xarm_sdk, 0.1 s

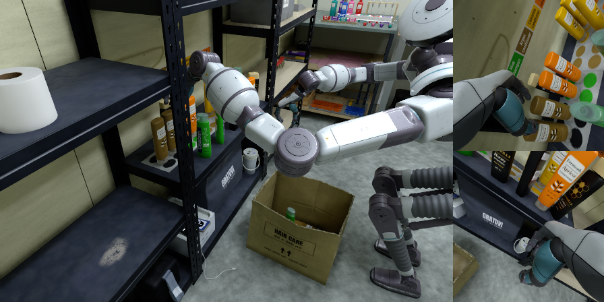R 716 -224 577, -15 0 -99, 99 -2 -15, 51, tips 21 22 153, 30 94 155, 6 94 154. L 1037 348 839, 34 33 -88, -83 55 -11, 56, tips 21 -20 154, 30 -96 155, 6 -96 155. Base. Camera 350 1212 1339, 38 -74 -55, -89 -46 0
right.set_servo_cartesian([716.0, -223.9, 576.8, -171.6, 0.4, 89.2])
right.set_gripper_position(364)
right.move_thumb(21.5, 22.3, 153.2)
right.move_index(30.2, 93.6, 154.9)
right.move_middle(5.5, 93.6, 154.5)
left.set_servo_cartesian([1037.4, 347.5, 839.5, -172.8, 27.1, -120.3])
left.set_gripper_position(398)
left.move_thumb(21.2, -19.7, 153.6)
left.move_index(30.0, -95.6, 155.0)
left.move_middle(5.6, -96.0, 154.8)
base.move(0.0, 0.0, 0.0)

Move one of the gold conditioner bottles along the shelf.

right.set_servo_cartesian([716.4, -223.8, 576.5, -171.5, 0.3, 89.2])
right.move_thumb(21.5, 21.9, 153.2)
left.set_servo_cartesian([1054.2, 378.8, 837.4, -171.3, 26.1, -103.7])
left.set_gripper_position(400)
left.move_thumb(21.4, -19.4, 153.6)
left.move_index(30.0, -95.8, 155.0)
left.move_middle(5.7, -96.1, 154.7)
